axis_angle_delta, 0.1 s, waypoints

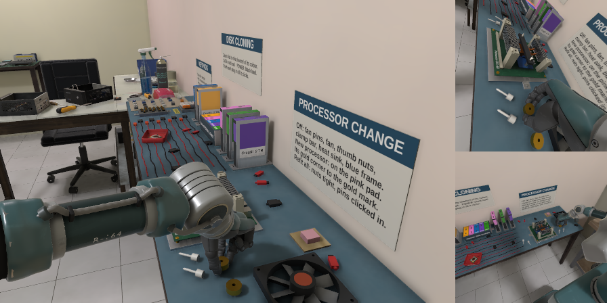R 533 -322 15, 0 0 -100, 68 73 0, 20, tips 15 28 124, 24 63 125, 6 63 125, -10 40 65, -22 39 58. Base. Camera 371 -772 429, 34 86 -38, 93 -37 -1

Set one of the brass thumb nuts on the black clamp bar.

position: 0.0 0.0 0.8; rotation: -0.02 -0.10 -1.00 0.8; gripper: 0.5; thumb: 0.1 1.6 -0.5; index: -0.1 -0.9 -0.3; middle: 0.0 -0.8 -0.3; ring: 0.0 0.0 -0.4; little: 0.1 0.0 -0.3
base: 0.0 0.0 0.0
